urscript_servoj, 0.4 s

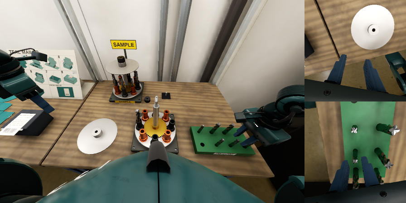R joints 118 89 -123 136 -93 86 -55, 292 -333 105, 0 0 -100, 98 20 0, 26. L joints 142 86 -122 124 -76 105 9, 319 371 230, 0 -1 -100, -50 -87 0, 36. Torso joints 408. Base. Camera 109 3 487, 69 3 -72, 4 -100 0
servoj([2.0590, 1.5532, -2.1448, 2.3764, -1.6231, 1.5077, -0.9538]) # right
rq_move(196) # right
servoj([2.4827, 1.5044, -2.1282, 2.1631, -1.3216, 1.8256, 0.1543]) # left
rq_move(172) # left
set_torso([0.408])
set_base([0.000, 0.000, 0.0000])

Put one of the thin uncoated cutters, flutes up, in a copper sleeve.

servoj([1.9830, 1.5397, -2.1886, 2.3703, -1.7121, 1.4157, -0.9376]) # right
